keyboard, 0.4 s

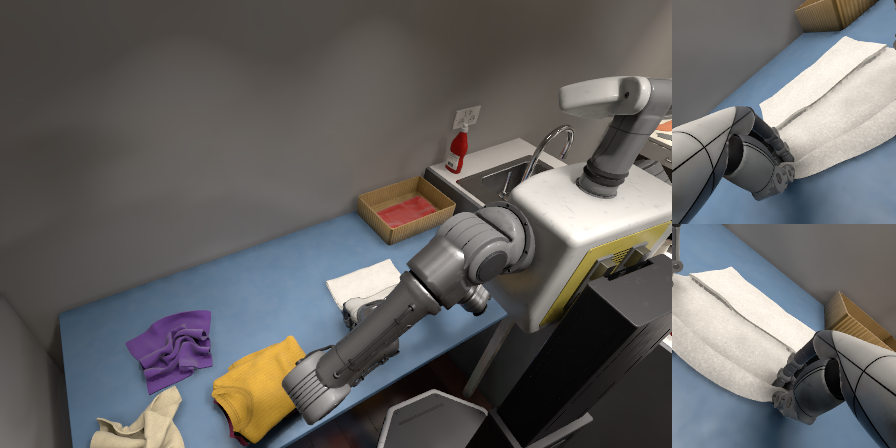R 322 1062 838, -2 100 3, -48 -4 88, 1, tips 18 45 132, 24 62 136, 6 63 135, -11 57 131. L 125 1062 741, -1 100 3, 43 3 -90, 0, tips 19 -48 130, 24 -65 135, 6 -65 134, -11 -61 132. Base. Camera 1081, 4 66 75, 100 -5 0

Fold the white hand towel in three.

R> a5 r27 w11 k3 l1 x1 L> a4 r27 w11 k2 l1 x1
